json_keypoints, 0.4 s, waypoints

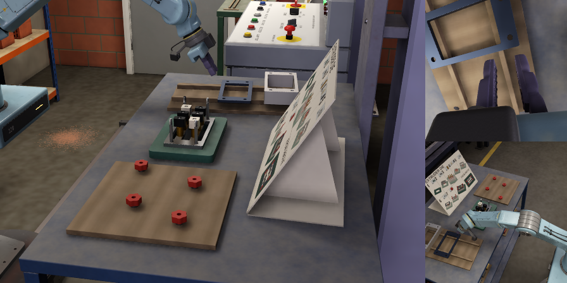R 756 122 117, 52 0 -86, 0 -100 -1, 21. Base. Camera 1023 -1407 615, -16 89 -43, 98 17 0
{"arm": {"points": [693.6, 121.7, 219.7, 755.9, 142.7, 117.3, 755.7, 101.9, 117.0]}, "base": [0.0, 0.0, 0.000]}

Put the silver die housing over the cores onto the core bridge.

{"arm": {"points": [694.3, 121.7, 219.3, 756.0, 142.0, 116.3, 755.6, 101.1, 116.2]}, "base": [0.0, 97.2, -0.002]}
